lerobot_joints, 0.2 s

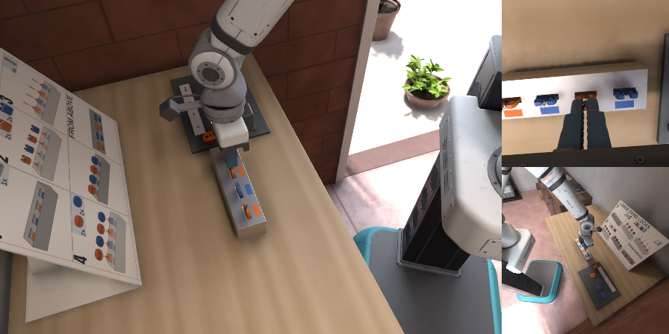R joints 87 36 109 0 34 -30, 87 -508 87, 0 -1 -100, -84 -54 0, 4. Torso joints 501. Base. Camera 542 -318 664, -60 -20 -78, -26 97 -5
{"j1.pos": 87.0, "j2.pos": 36.0, "j3.pos": 109.2, "j4.pos": 0.4, "j5.pos": 34.4, "j6.pos": -29.7, "grip.pos": 3, "t1.pos": 500.9, "forward.pos": 0.0, "left.pos": 0.0, "turn_left.pos": 0.0}

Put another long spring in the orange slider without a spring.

{"j1.pos": 87.0, "j2.pos": 36.5, "j3.pos": 109.3, "j4.pos": 0.3, "j5.pos": 33.9, "j6.pos": -29.7, "grip.pos": 0, "t1.pos": 500.9, "forward.pos": 0.3, "left.pos": 0.0, "turn_left.pos": 0.0}
